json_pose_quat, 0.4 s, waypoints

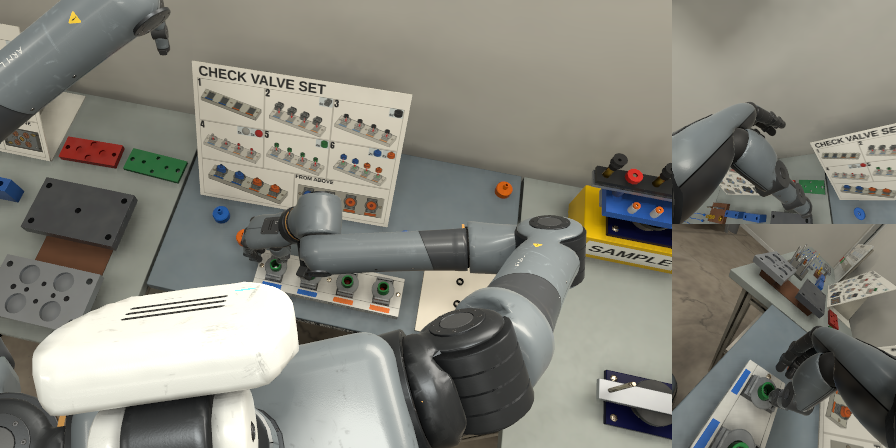R 418 -21 71, 0 0 -100, 42 91 0, 26, tips 16 24 124, 25 66 125, 6 67 125, -13 42 57. L 624 46 507, 0 0 -100, -100 0 0, 96, tips 17 13 122, 29 -106 123, 6 -107 125, -18 -107 121. Camera 24 -73 1032, 41 -9 -91, -21 -98 0
{"right": {"position": [0.418, -0.021, 0.071], "rotation": [0.003, -0.216, -0.976, -0.001], "gripper": 0.026, "thumb": [0.016, 0.024, 0.124], "index": [0.025, 0.066, 0.125], "middle": [0.006, 0.067, 0.125], "ring": [-0.013, 0.042, 0.057]}, "left": {"position": [0.624, 0.046, 0.507], "rotation": [0.000, -0.707, 0.707, 0.000], "gripper": 0.096, "thumb": [0.017, 0.013, 0.122], "index": [0.029, -0.106, 0.123], "middle": [0.006, -0.107, 0.125], "ring": [-0.018, -0.107, 0.121]}}

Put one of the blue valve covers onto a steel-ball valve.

{"right": {"position": [0.555, 0.066, 0.055], "rotation": [0.003, -0.215, -0.977, 0.000], "gripper": 0.044, "thumb": [0.016, 0.016, 0.123], "index": [0.026, 0.078, 0.125], "middle": [0.006, 0.077, 0.125], "ring": [-0.013, 0.041, 0.066]}, "left": {"position": [0.625, 0.048, 0.506]}}
